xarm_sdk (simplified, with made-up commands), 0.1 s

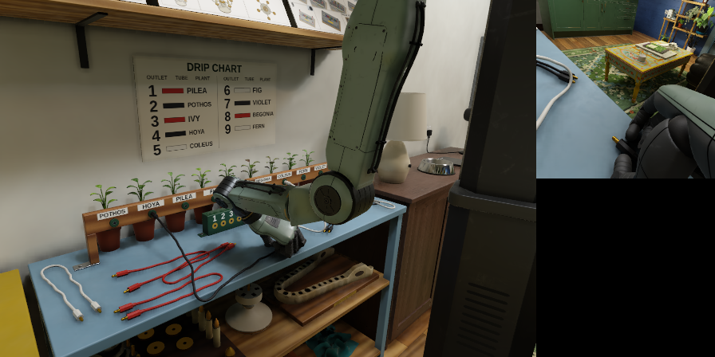R 382 -194 778, 12 -39 -91, -95 -30 0, 11, tips 23 35 128, 23 78 130, 8 52 89, -14 48 80. Base. Camera -109 573 1263, 56 -78 -28, -81 -59 1
arm.set_servo_cartesian([381.9, -193.8, 777.6, -180.0, -24.3, -72.4])
arm.set_gripper_position(84)
arm.move_thumb(22.9, 34.7, 128.3)
arm.move_index(23.5, 78.2, 130.3)
arm.move_middle(8.2, 52.1, 89.2)
arm.move_ring(-13.6, 48.5, 79.6)
base.move(0.0, 0.0, 0.0)

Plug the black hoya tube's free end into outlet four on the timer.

arm.set_servo_cartesian([381.3, -193.9, 776.1, -180.1, -24.3, -72.3])
arm.set_gripper_position(30)
arm.move_thumb(21.9, 39.7, 128.3)
arm.move_index(23.5, 73.3, 130.3)
arm.move_middle(8.2, 52.1, 89.3)
arm.move_ring(-13.6, 48.5, 79.7)
base.move(-0.1, 0.0, 0.0)
